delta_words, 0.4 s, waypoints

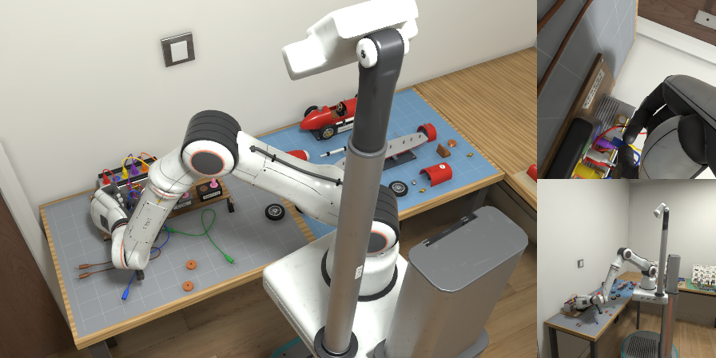R -388 1185 1055, 26 33 91, -97 5 25, 0, tips 24 54 155, 26 79 157, 9 64 89, -15 61 79, -32 60 72. Base. Camera 1269, -1 73 69, 100 1 0

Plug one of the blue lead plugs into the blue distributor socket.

R down 16 tipaway 0t501509495i502491495m500500501r500500500l501500500 B500500500
